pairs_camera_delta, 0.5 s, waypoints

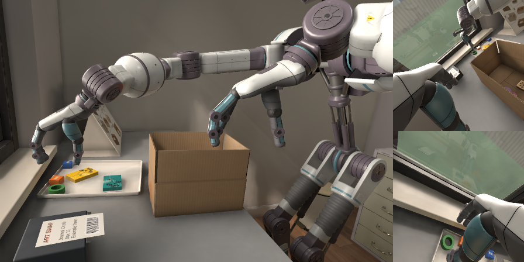R -397 78 685, -11 96 26, -99 -8 -12, 73, tips 21 11 153, 30 105 154, 5 105 155. L 110 15 510, -8 96 25, 99 6 8, 119, tips 21 14 152, 30 -130 154, 6 -130 155. Base. Camera 1177, 7 -97 -25

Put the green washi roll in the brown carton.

R: position x=-19 y=+53 z=+13 rotation rx=-0.2 ry=+0.1 rz=+1.5 grip=+1 thumb thumb_x=+0 thumb_y=+0 thumb_z=+0 index index_x=+0 index_y=+0 index_z=+0 middle middle_x=+0 middle_y=+1 middle_z=+0 | L: position x=+0 y=+0 z=+0 rotation rx=+0.1 ry=+0.0 rz=+0.0 thumb thumb_x=+0 thumb_y=+0 thumb_z=+0 index index_x=+0 index_y=+0 index_z=+0 middle middle_x=+0 middle_y=+0 middle_z=+0 | base forward=+0 left=+0 turn_left=+0.0
